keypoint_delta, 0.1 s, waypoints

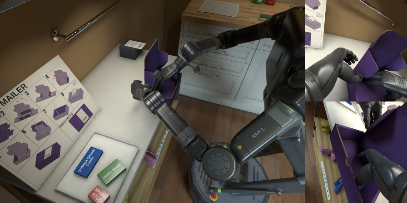R 92 703 820, -5 100 7, -92 -2 -39, 96, tips 15 -9 124, 21 101 126, 3 103 125, -13 103 121, -28 99 105. L -21 612 729, 28 50 82, 95 0 -33, 48, tips 14 -13 124, 21 -77 125, 4 -76 125, -12 -78 122, -28 -78 109. Base. Camera 1539, 1 70 71, 100 -2 0

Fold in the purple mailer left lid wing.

R501507500489499495516501507t506504501i500503498m500499501r500500500l500502499 L502501509495500502506500499t501496500i500502500m500502500r500501500l500501500 B500500500
